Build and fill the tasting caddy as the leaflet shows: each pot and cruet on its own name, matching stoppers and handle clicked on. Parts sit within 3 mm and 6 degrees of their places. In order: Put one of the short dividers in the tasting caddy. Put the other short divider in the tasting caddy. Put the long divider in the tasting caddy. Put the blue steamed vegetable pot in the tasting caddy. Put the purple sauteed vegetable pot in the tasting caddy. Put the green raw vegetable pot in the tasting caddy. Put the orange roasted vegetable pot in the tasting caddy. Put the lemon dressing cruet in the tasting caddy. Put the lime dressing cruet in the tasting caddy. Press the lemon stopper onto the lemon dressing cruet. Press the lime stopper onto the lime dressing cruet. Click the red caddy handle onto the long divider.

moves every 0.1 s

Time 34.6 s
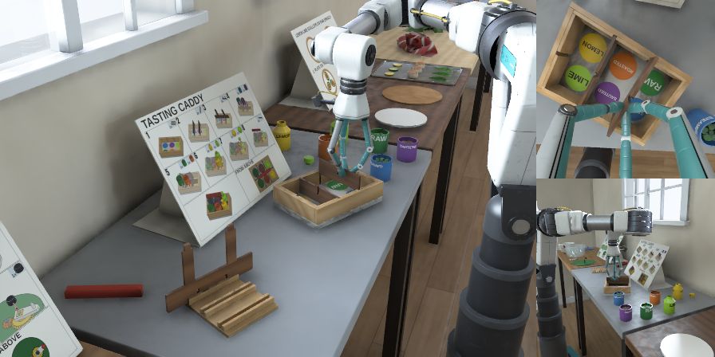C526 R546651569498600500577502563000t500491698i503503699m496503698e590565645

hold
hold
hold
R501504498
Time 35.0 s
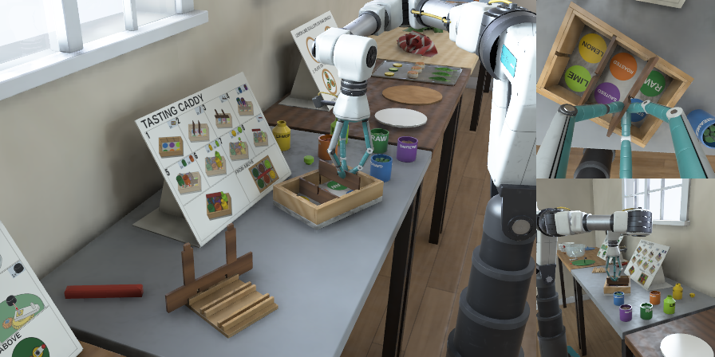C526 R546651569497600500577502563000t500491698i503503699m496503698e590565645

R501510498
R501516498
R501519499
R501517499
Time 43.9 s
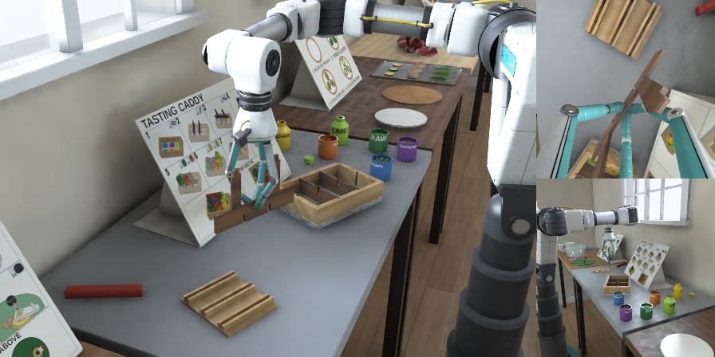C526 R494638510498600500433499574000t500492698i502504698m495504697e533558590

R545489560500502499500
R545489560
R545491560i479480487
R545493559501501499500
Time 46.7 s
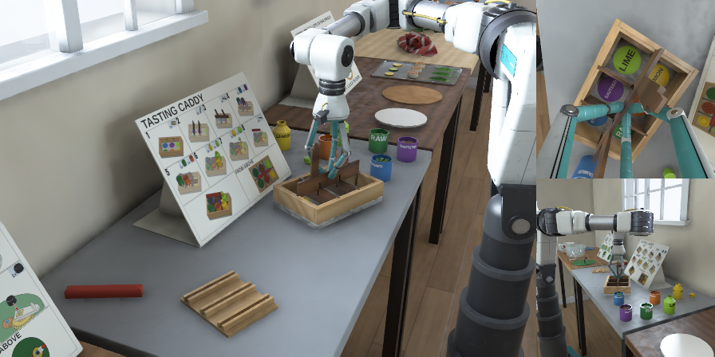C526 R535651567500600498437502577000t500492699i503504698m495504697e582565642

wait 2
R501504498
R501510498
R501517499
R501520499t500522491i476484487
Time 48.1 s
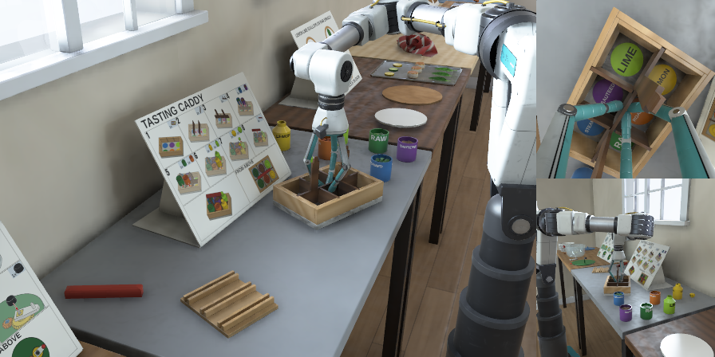C526 R535659567500600498437502577007t500488699i505505699m492506697e581569641

Rt500495500i509503500m493503501
Rt500497500
Ri504501501m498501502
Rm499500501
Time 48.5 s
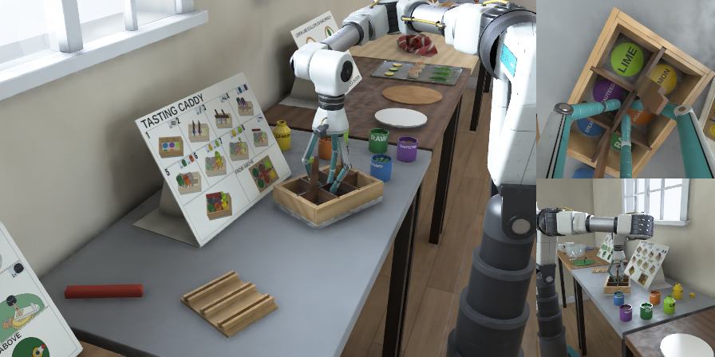C526 R535659567500600498437501577017t500484699i512508699m488508699e581569641

Ri503500501m498500501
Ri503501501m498500501
Ri504501501
hold
Rm497500501
Ri505501501
hold
R501494498
R501488499i505501502m497500501e504493502
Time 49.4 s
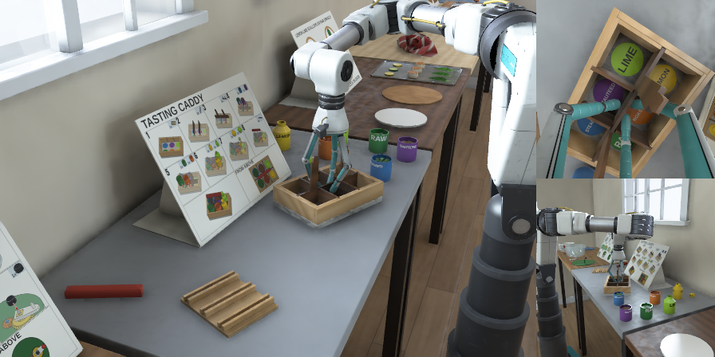C526 R535659567500600498437501577019t500484699i514508699m486508700e581569641

R502483500500502500500i505501502
R505482503500504500500i502500501m500500499
R511481509500508500500i498499499m501500499
R518479515500512500500t500497500i499501498m499502499
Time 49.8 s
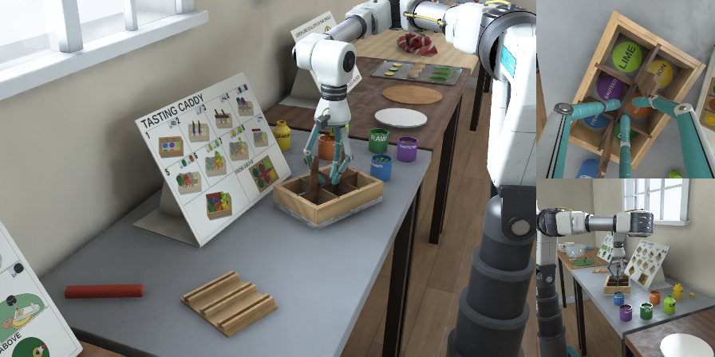C526 R537653569500600498441502581021t500484699i516508700m485508699e584566642

R524476522500517500500t500491500i504504499m494505500
R530473527501520500500t500486500i511507499m489507500
R535472530501523500500t500484500i514508500m486508500
R538472532501524500500t500484500i515508500m485508500
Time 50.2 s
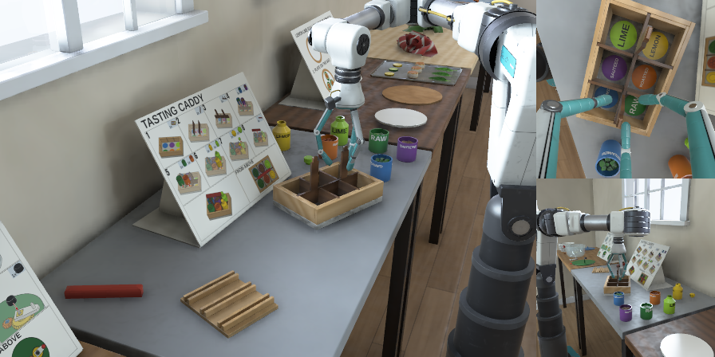C526 R545646578499600499459501591053t500467699i528516699m472516700e598564647

R540473533501525500500t500488500i512507500m488506500
R542476534501526499500i507504500m493504500
R544481534501526499500
R545488534501526499500
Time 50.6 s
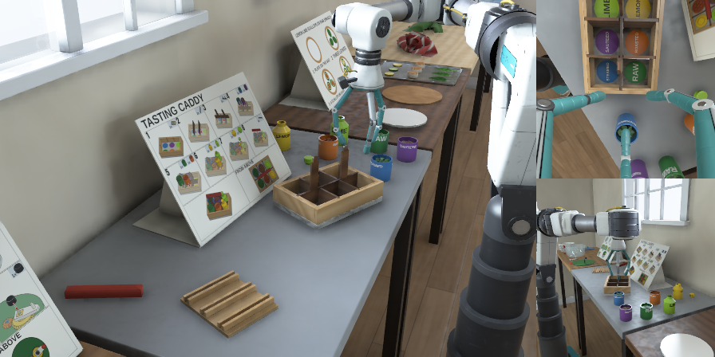C526 R558639589499600499486501599072t500458699i537521699m463521699e619565650

R545499534500525499500
R541507533501524499500
R534515528501521499500
R525519521501518499500
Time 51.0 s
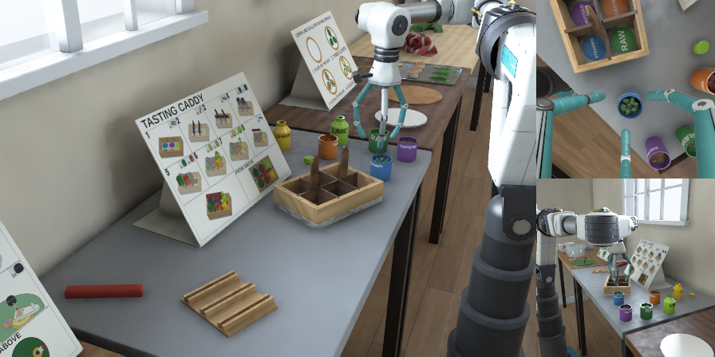C526 R570641599499600500511500599073t500458699i537521699m463521699e642567648

R516519514501513500500
R509516507500510500500
R505512503500506500500
R502508500500504500500
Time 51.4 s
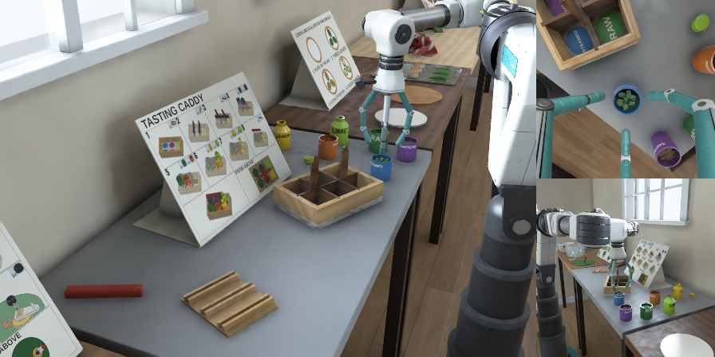C526 R574646602500600500522500598073t500458699i537521699m463521699e650568647

Re504504499
R500502499
hold
hold
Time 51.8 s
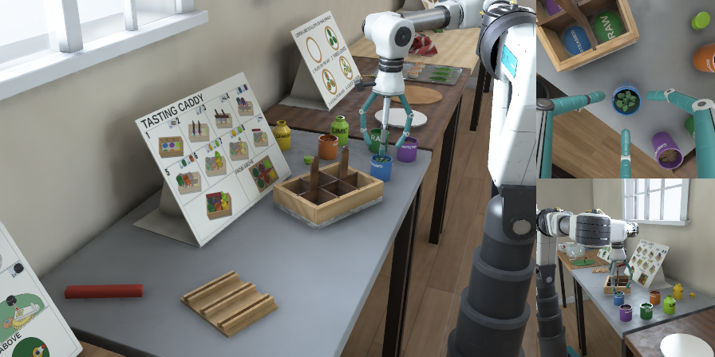C526 R574647602500600500523500597073t500458699i537521699m463521699e650568647

hold
R501503499
R501508500501501500500
R501515501
R501519501
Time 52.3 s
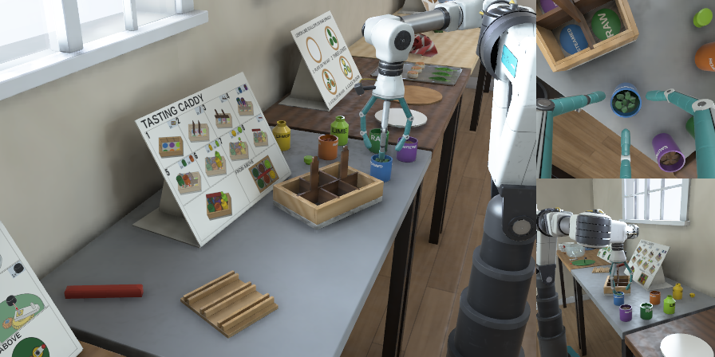C526 R574650603500600500523500597073t500458699i537521699m463521699e650568647

R501521500
R501519499t500503500i498499500m502499500
R500515499500500500500t500508500i493496500m507496500
R500510499t500512500i490494500m510494500
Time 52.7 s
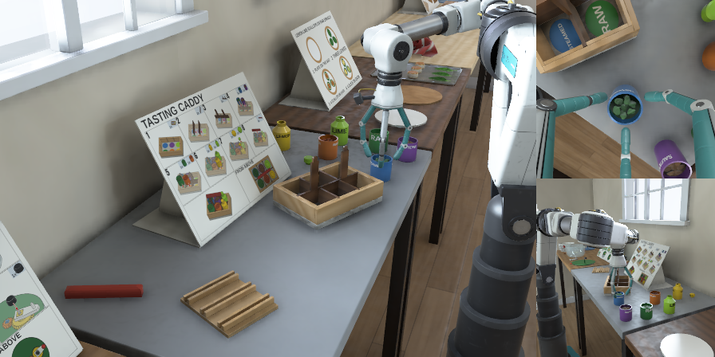C526 R574656603500600500524500597062t500463699i533519699m467519700e649568647

R500506499t500503500i496498500m504498500
Rt500511498i485492497m515491497
Rt500520495i475486492m525485492
Rt500529491i466480487m535480487
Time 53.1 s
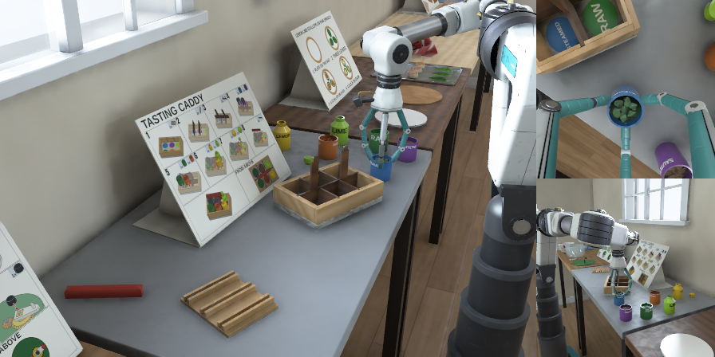C526 R574658603500600500524500597049t500469699i526516699m473515699e648568647

hold
Rt500526492
R501498498t500525493
R501493498e507503497
R501486498500501500500e508504497
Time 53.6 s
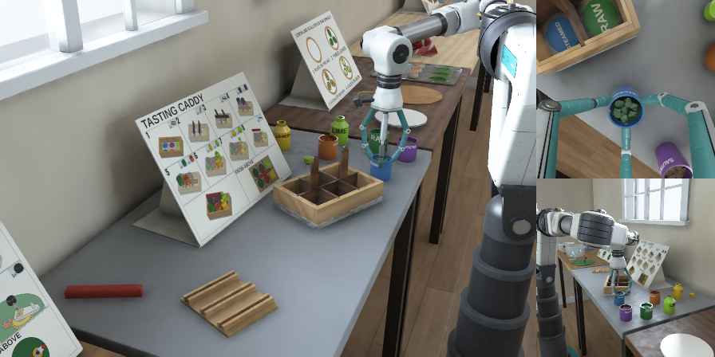C526 R574657603500600500524500597048t500470698i526516699m474516699e648568647

R499476496500504500500
R497467492500506500500
R491459483500509500500
R485455472500511500500
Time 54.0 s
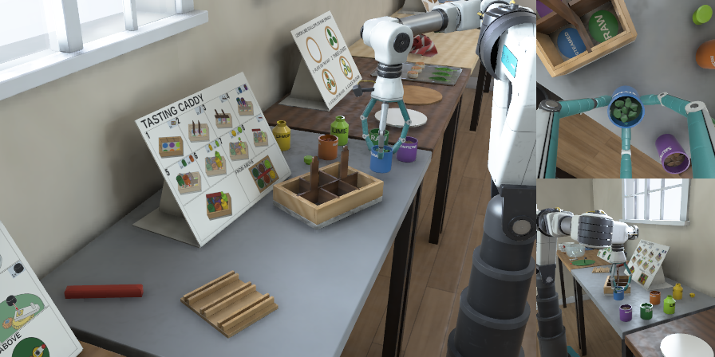C526 R573649601500600500529500596048t500470698i526516699m474516699e648568647

R477459459500513500500
R472466449500514500500
R469478444500514500500
R469489444500514500500e413486501
